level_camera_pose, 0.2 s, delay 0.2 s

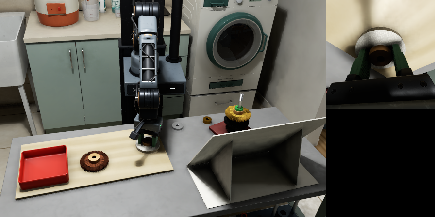R -26 777 917, 0 100 0, -96 0 27, 44. Camera 814, 2 57 82, 100 -4 0
R494694479500600500404500527044

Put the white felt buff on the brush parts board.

R494693479500600500404500527056
